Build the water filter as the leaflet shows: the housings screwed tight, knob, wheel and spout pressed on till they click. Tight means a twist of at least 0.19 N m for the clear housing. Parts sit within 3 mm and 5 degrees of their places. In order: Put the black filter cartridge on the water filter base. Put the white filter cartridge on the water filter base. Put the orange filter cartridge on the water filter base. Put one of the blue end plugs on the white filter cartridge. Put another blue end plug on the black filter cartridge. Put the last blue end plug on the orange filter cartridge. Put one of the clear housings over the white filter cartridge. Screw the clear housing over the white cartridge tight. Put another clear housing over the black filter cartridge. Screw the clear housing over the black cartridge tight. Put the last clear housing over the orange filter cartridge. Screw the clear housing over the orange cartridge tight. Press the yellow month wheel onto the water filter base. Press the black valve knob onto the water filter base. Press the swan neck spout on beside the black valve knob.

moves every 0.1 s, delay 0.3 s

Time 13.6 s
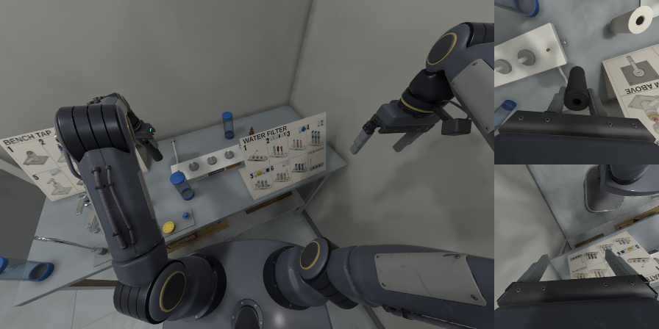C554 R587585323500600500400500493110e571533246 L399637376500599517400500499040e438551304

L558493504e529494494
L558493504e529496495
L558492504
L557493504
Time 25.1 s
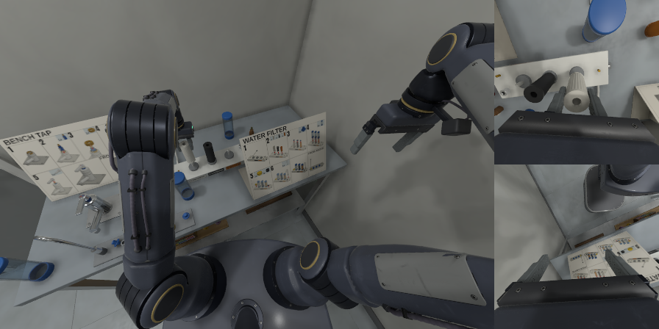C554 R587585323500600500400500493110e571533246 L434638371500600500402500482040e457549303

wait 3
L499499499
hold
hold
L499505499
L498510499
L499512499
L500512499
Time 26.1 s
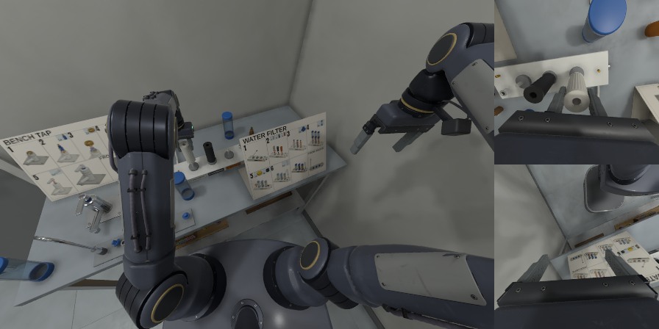C554 R587585323500600500400500493110e571533247 L433640371500600500402500482040e457550303

L500515499e504507507
L499518498
L499515498
L500510499
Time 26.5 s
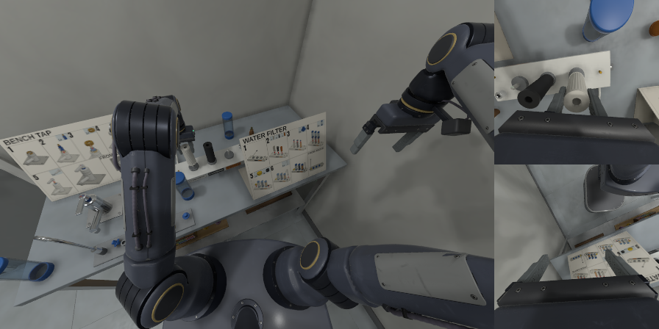C554 R587585323500600500400500493110e571533247 L433645371500600500402500482040e458552305

hold
L499501499
hold
hold
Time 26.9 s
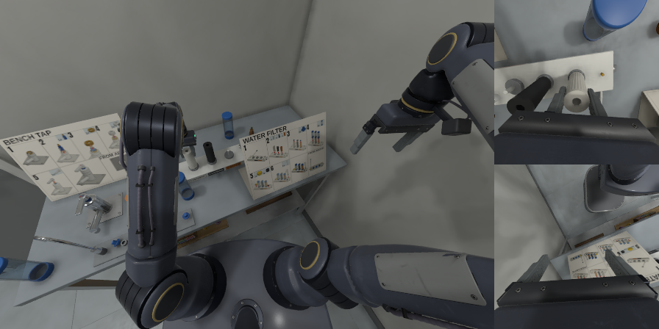C554 R587585323500600500400500493110e571533246 L433649371500600500402500482040e458553307

L499500499500500500517
hold
hold
hold
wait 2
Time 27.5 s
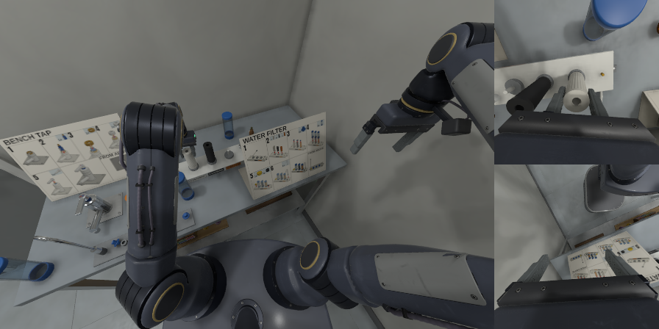C554 R587585323500600500400500493110e571533246 L433649371500600500402500482057e458553307

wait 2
L500485499
L498469497
L491455491
L483454482
L473460472
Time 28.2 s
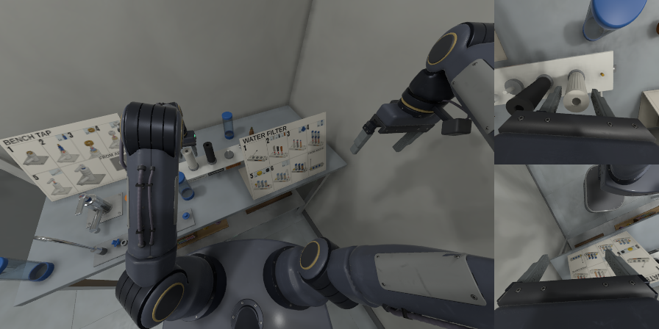C554 R587585323500600500400500493110e571533246 L433646371500600500402500482057e458551304

L465472464499500500503e485480472
L460486460
L458496458
L458504458
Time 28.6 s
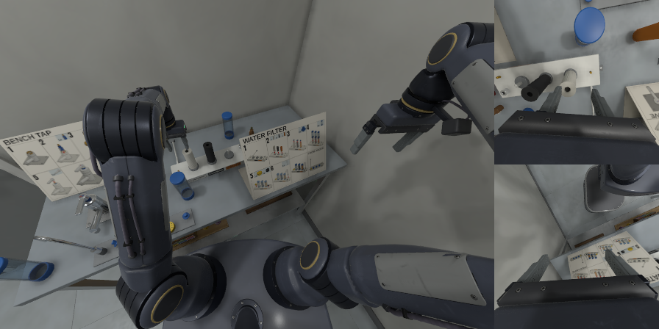C554 R587585323500600500400500493110e571533247 L425629363500600501402500482057e452542293

L459510458
L460514459
L460516459
L460517459500500500503e482498489
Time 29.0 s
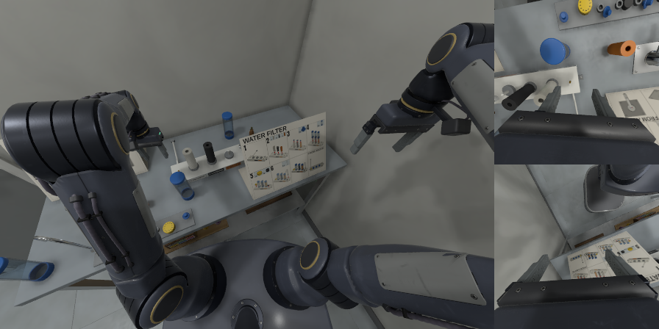C554 R587585323500600500400500493110e572533247 L409628347500600500402500482060e443537284

L462519461
L468526467
L475533475
L486531485
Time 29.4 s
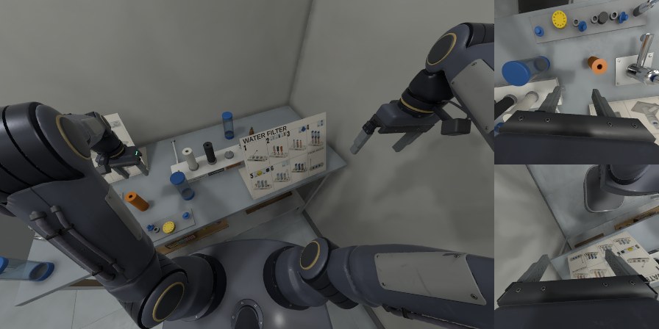C554 R587585323500600500400500493110e572533247 L390636329501600500402501482060e435537279

L495525493
L501515499
L501508500
hold
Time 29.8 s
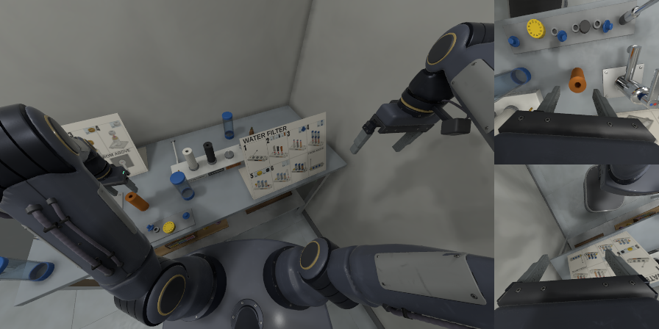C554 R587585323500600500400500493110e572533247 L384648322501600500402501482063e430540284

L500500499
hold
hold
hold
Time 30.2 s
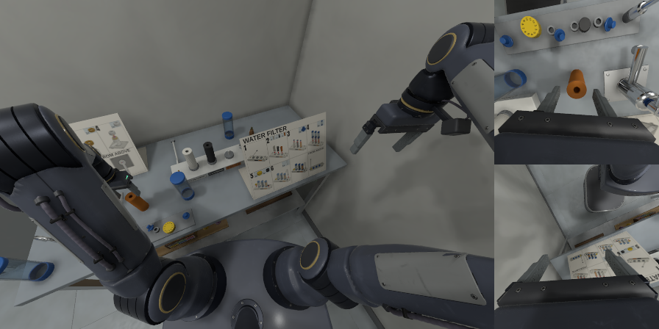C554 R587585323500600500400500493110e572533247 L384651322500600500402500482063e429540285

hold
hold
L501499499
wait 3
L500513499
L500525500
L500528499
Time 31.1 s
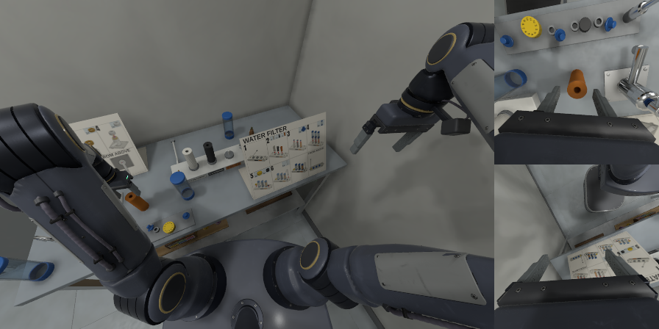C554 R587585323500600500400500493110e572533247 L384651322500600500402500482063e429540285

L500520499501500500472
L500511498
L500504499
L500500500500500501500
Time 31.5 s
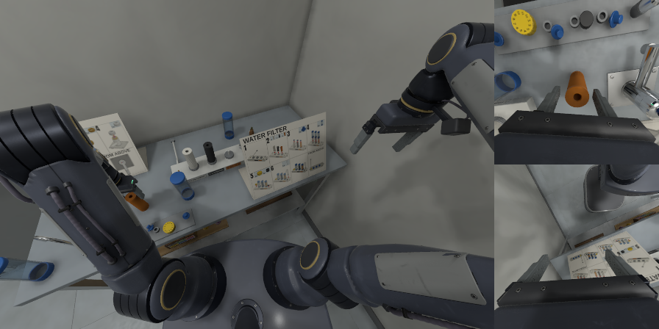C554 R587585323500600500400500493110e572533247 L384661322501600500402501482063e427544291

hold
hold
hold
hold
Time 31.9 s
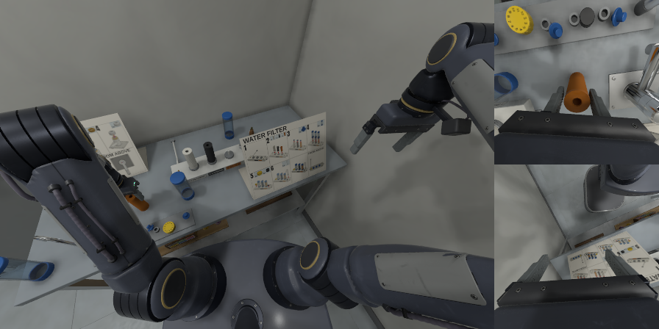C554 R587585323500600500400500493110e572533247 L384662322500600500402500482040e427545292

L501485499500500500494
L504469501e512487485
L510455507500501500500e518483477
L518451512500503500500e519484475
L526451518500504500500
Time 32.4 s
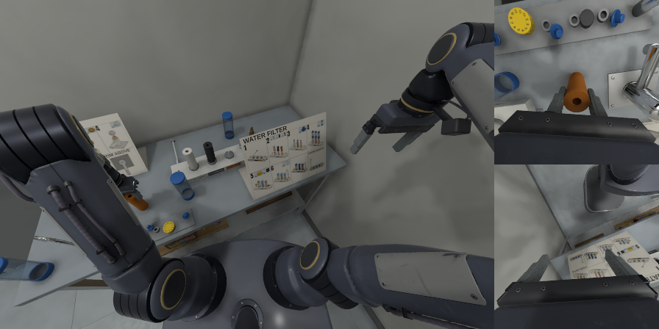C554 R587585323500600500400500493110e572533247 L384656322500600500402500482040e429542288

L530456521500504500500
L534459524500504500500
L534461524500504500500
L536464526500505500500
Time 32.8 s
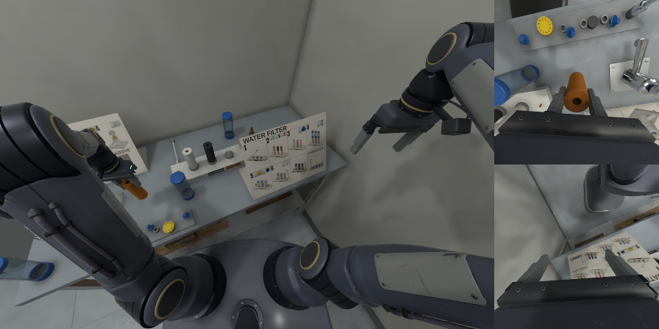C554 R587585323500600500400500493110e572533247 L394637330500600500401500487040e436536278

L539468528500505499500
L542475530500505499500
L544479532500505500500e522503514
L544484532500504500500e524505517
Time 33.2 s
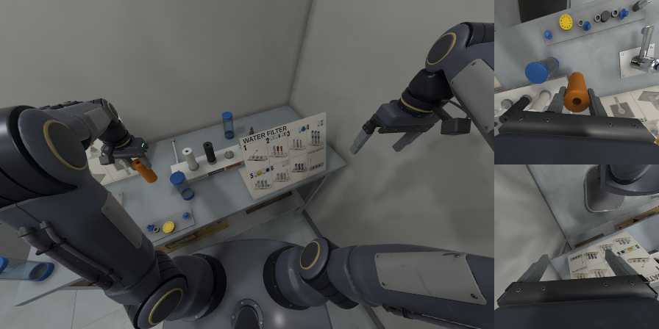C554 R587585323500600500400500493110e572533247 L408623340500600500400500493040e442534276

L546489532501504500500e524508519
L546494533501505500500e523510521
L547497534500505500500e523513524
L547499534500505500500e522515526
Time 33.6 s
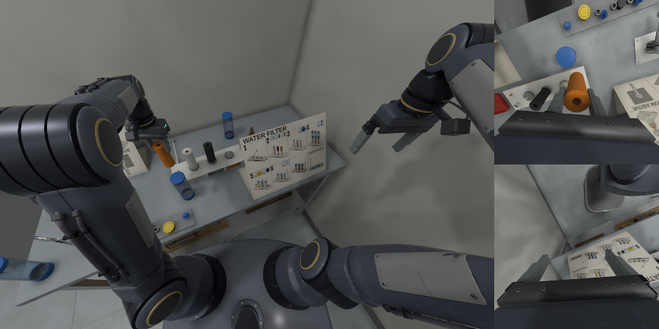C554 R587585323500600500400500493110e571533247 L427616354500600500400500499040e451536282

L546500533500504500500e522518526
L546500533501504499500e521519526
L546500534501505499500
L545501534501505500500
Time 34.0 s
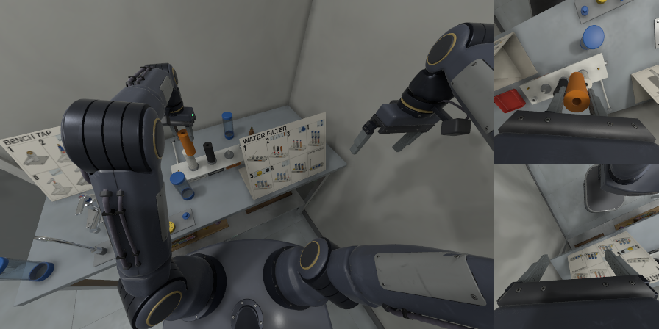C554 R587585323500600500400500493110e571533246 L446615368499600499400499506040e460542292

L546504533500505500500
L544512531500504500500
L538522528501503500500
L526536519501502499500
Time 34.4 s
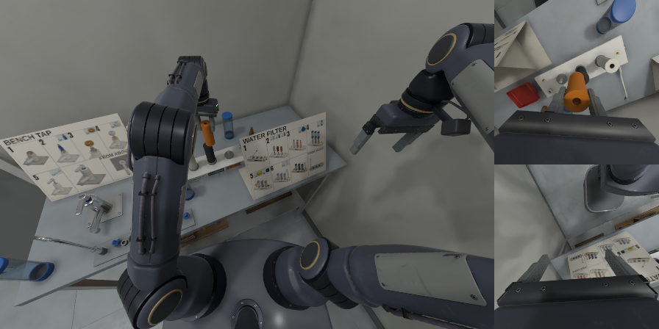C554 R587585323500600500400500493110e571533246 L465617382499600500401499513040e468553304

L513544509
L503539502
L500526500e507508504
L498514499
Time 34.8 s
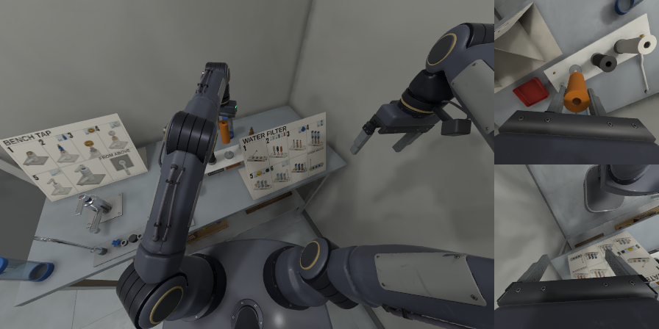C554 R587585323500600500400500493110e571533246 L477630390500600500401500516040e472564312

L498507498
L499502498
L499500499500501500500
hold
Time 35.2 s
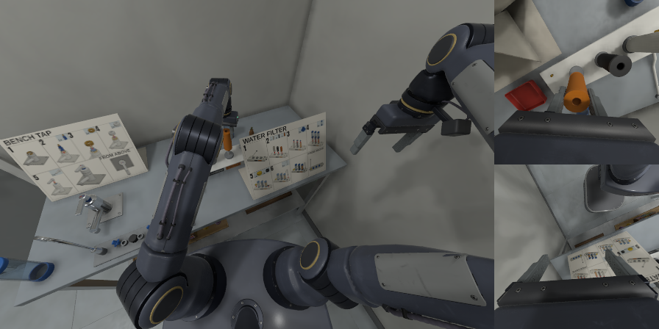C554 R587586323500600500400500493110e571533246 L477638391500600500401500516040e474566313

hold
hold
hold
hold
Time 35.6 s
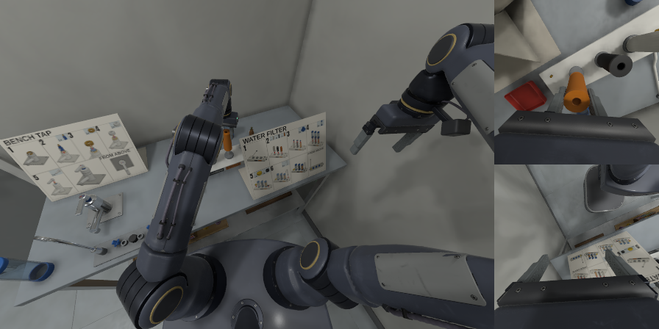C554 R587586323500600500400500493110e571533246 L477638391500600500401500517040e474566313

hold
hold
hold
L498499498
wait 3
L500504498
L500510498
L500512498
L499511498
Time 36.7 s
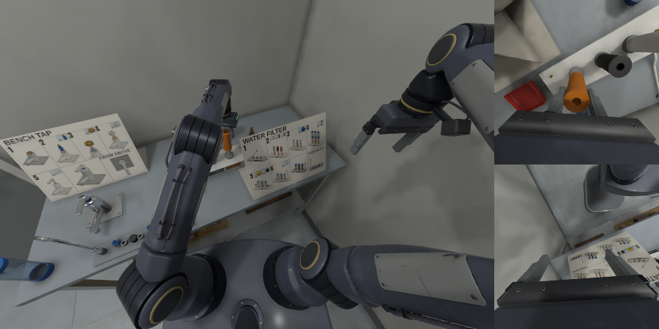C554 R587586323500600500400500493110e571533246 L476639391500600500401500517040e474566313

L499514498
L499517498
L499516499
L499510499
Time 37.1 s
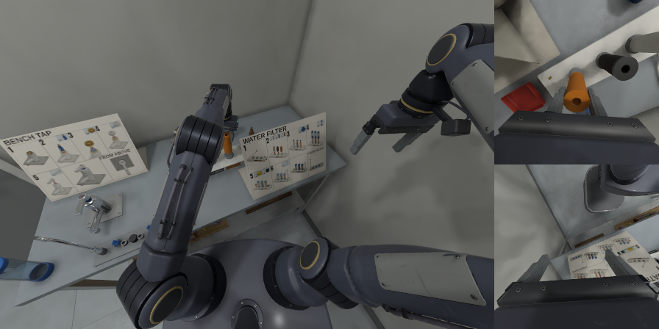C554 R587586323500600500400500493110e571533246 L477645390500600500401500517040e475567314

L499504499
hold
hold
L499500499500500500517
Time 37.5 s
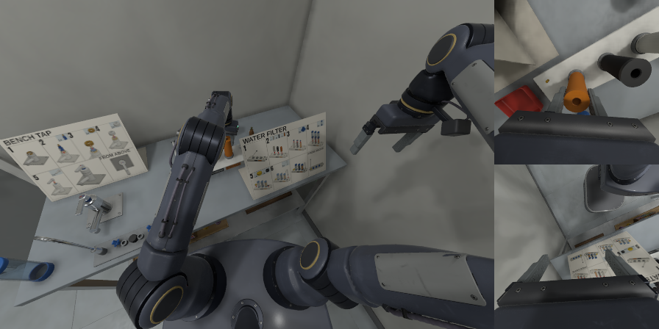C554 R587586323500600500400500493110e571533246 L477650390500600500401500517040e475568315

hold
hold
hold
hold
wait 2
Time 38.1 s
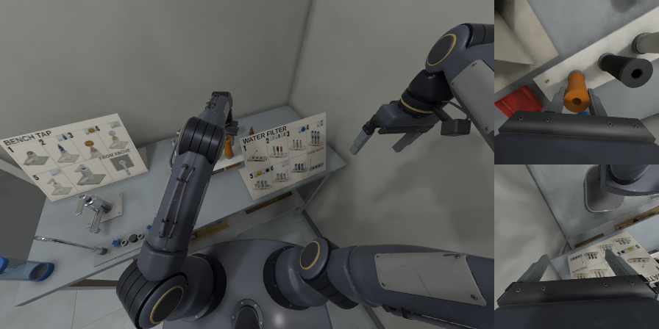C554 R587586323500600500400500493110e571533246 L477650390500600500401500517055e475569315

hold
L499485499
L498469497500499500500
L492455491500496501500
L484454483500493501497
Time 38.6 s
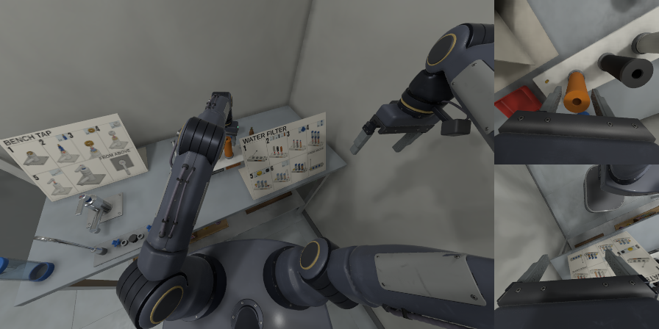C554 R587586323500600500400500493110e571533246 L477648390500600500401500517057e475568314

L472464473500488502500e495470474
L464480464500484502500e496469470
L459492458500482503500e496470468
L458496457501482503497e494473469
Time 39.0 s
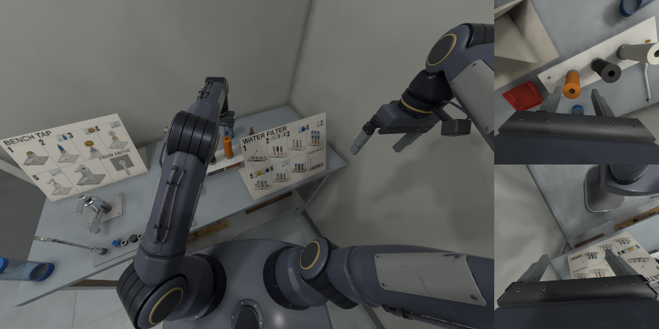C554 R587586323500600500400500493110e571533246 L471632385498600500400498507057e473558307

L457499457501481503500
L458499458501481503500
L459499458501482503500
L459500458501482503496
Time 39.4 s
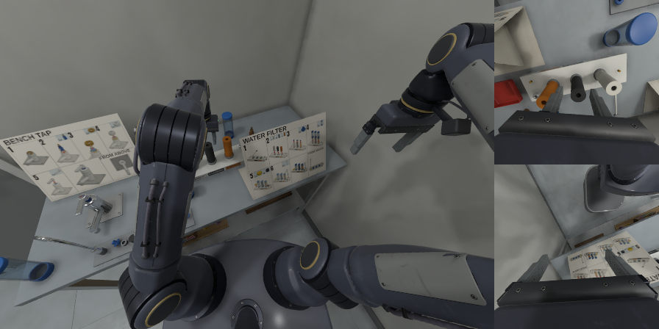C554 R587585323500600500400500493110e571533247 L454629368495600501402495481051e470546294

L458501457501481503500e494486476
L459503458501481503500e496489479
L459504458502481503500
L459506458502481503496
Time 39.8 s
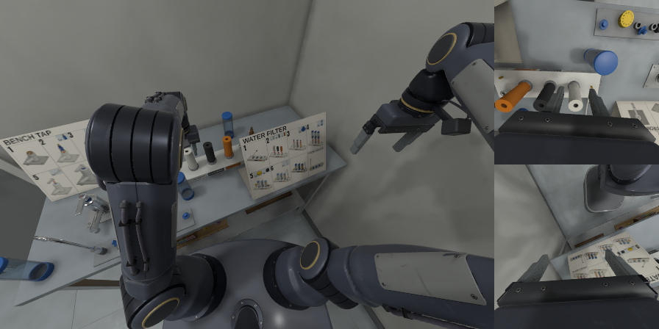C554 R587585323500600500400500493110e571533247 L435630349490600501412492453047e466539283

L459508458502481503500
L460510459502482504500
L461512460503482503500
L459514458503481503497
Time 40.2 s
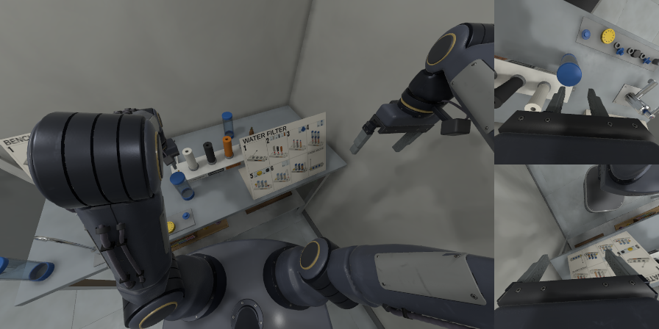C554 R587585323500600500400500493110e572533247 L419633332486599501428491431043e463535275

L459516458503481503500e492499501
L461516460503482503500
L461517460503482503500
L461517460503482503496
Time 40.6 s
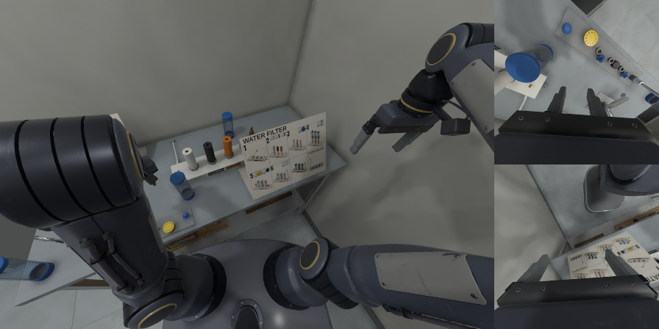C554 R587585323500600500400500493110e572533247 L405638318483599501446491416040e459534273

L461517460504482504500
L461517460504482504500
L461518459504482503500
L463519462504483503500
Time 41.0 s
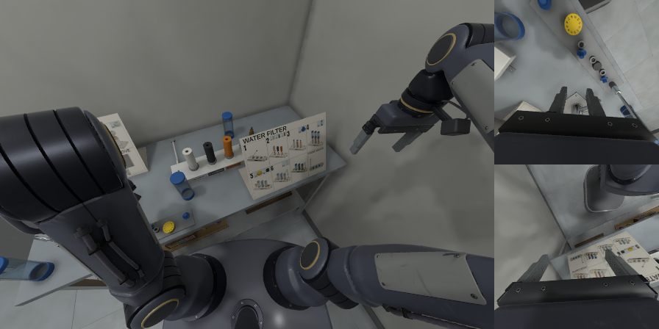C554 R587585323500600500400500493110e572533247 L387646300478598501473495404036e451534275

L470525469503486502500
L478530478503490502497
L487529487502494501500
L494524493
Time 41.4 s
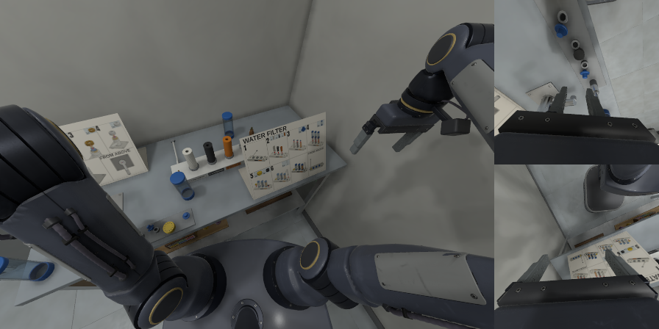C554 R587585323500600500400500493110e572533247 L374654287475597500493498400036e435535275

L499516498
L501509499
L501504500
hold
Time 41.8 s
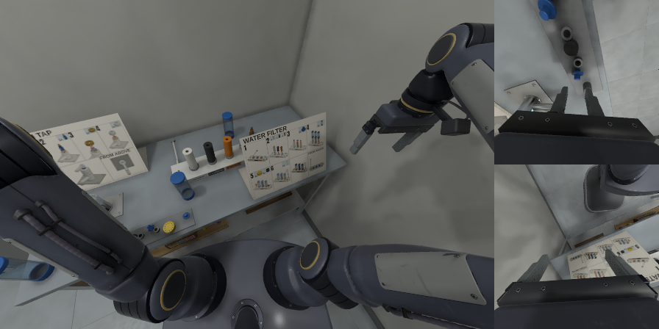C554 R587585323500600500400500493110e572533247 L371664284474597501498500400033e423539278

hold
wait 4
L501500499
hold
hold
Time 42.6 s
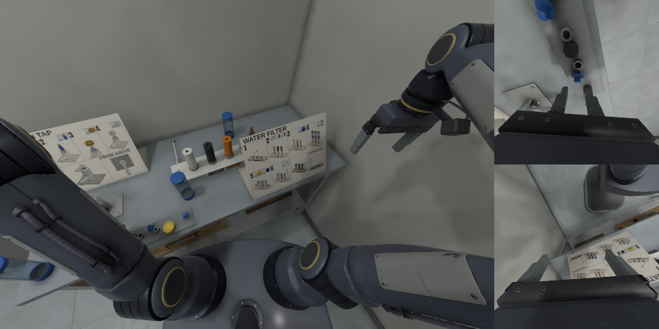C554 R587585323500600500400500493110e572533247 L371666284474597501498500400033e422540279

L499511499
L498521498
L498522498
L499516499500500500467
L500509500
hold
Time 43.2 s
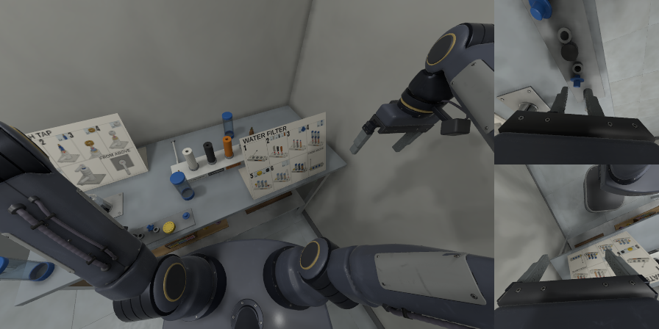C554 R587585323500600500400500493110e572533247 L370672283474597500498500400033e416543281

hold
hold
hold
hold
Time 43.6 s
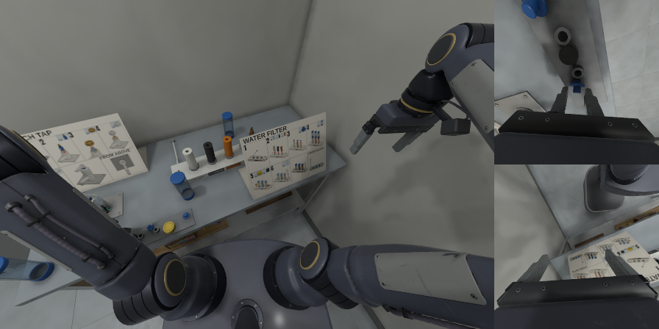C554 R587585323500600500400500493110e572533247 L370675284474597500498500400018e413545281

hold
L502487501500501501500
L505474506500502502500
L515470519501505505500
L523474531501508508500
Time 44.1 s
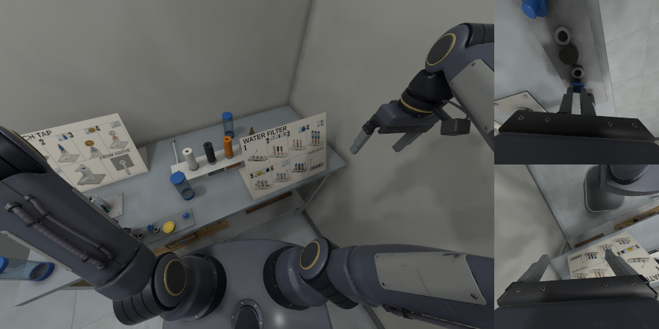C554 R587585323500600500400500493110e572533247 L370674284474597500498500400013e415544281

L528478539500510510500
L529479541501510510500
L529479542502511510500
L530478543503511511500
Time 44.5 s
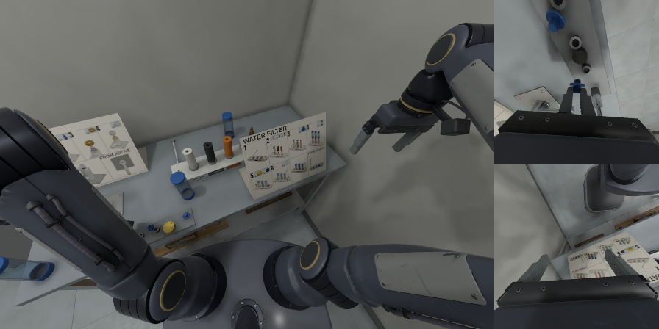C554 R587585323500600500400500493110e572533247 L377663293467594504490500401013e436539284

L530479542503511510500
L530479542503511510500
L529479542503511510500
L530479543504511510500
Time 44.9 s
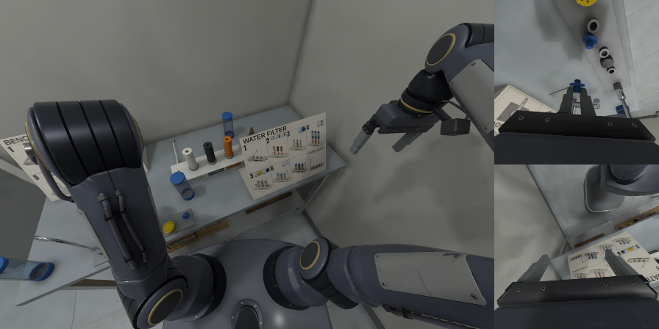C554 R587585323500600500400500493110e572533247 L389654310454588512475500403013e462540287

L530479543504511509500
L530478543504511509500
L530478543505511509500
L530478542506511509500
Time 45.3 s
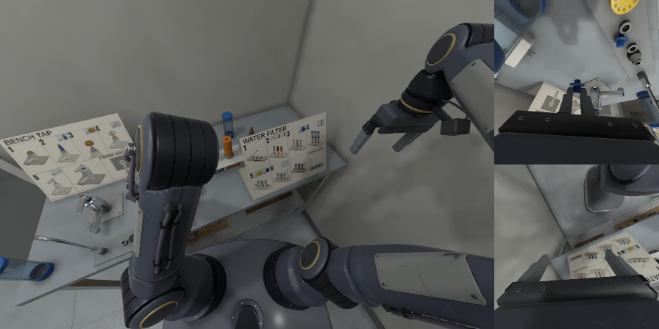C554 R587585323500600500400500493110e571533247 L401646328445580523461500408013e484546284

L530478542506511509500
L529478542506511508500
L530478543506511508500
L530479543507511508500
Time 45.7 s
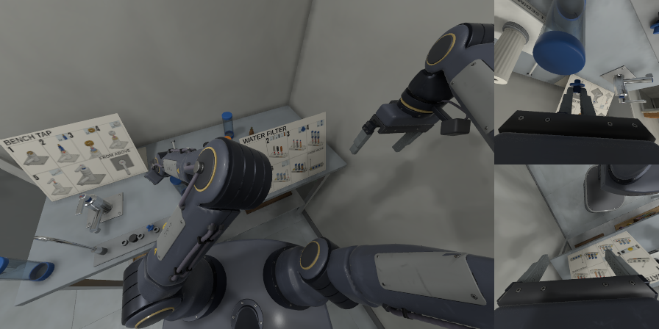C554 R587585323500600500400500493110e571533247 L414637346439570537447499415013e500555280

L530482542507511508500
L527488537506510507500
L517500523504506504500
L507510510
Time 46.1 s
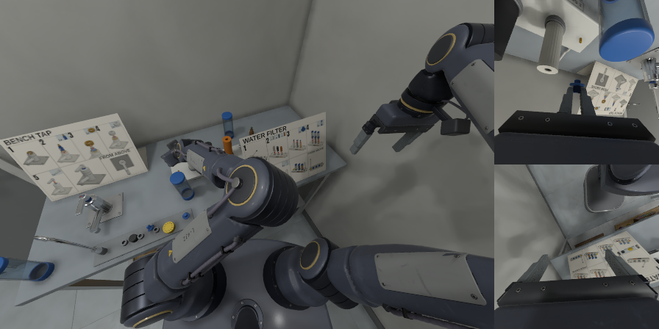C554 R587585323500600500400500493110e571533247 L426629364439559552435500424013e509562278

L500512501501501500500
L499508498
hold
L498501498
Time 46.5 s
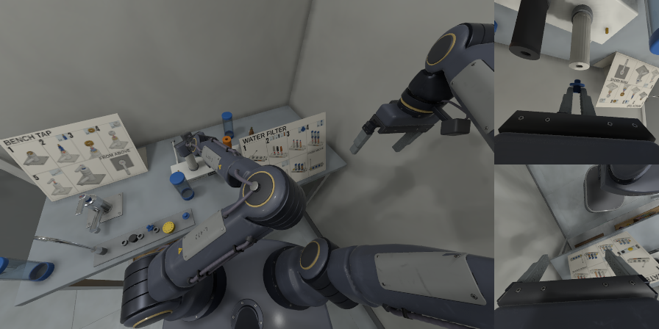C554 R587585323500600500400500493110e571533247 L433630373440553560429499429013e512567280

hold
hold
hold
hold
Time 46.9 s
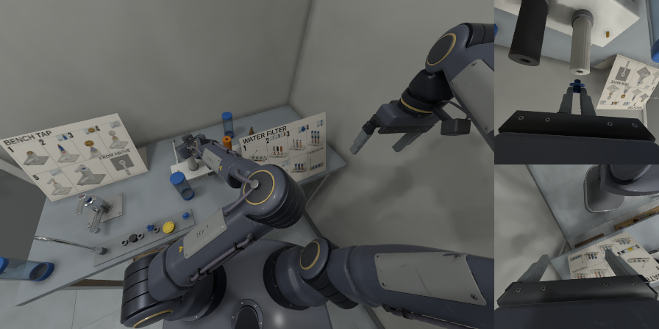C554 R587585323500600500400500493110e571533247 L433631372440553560429499429013e511568281

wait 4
L498500499
hold
hold
hold
L498505498
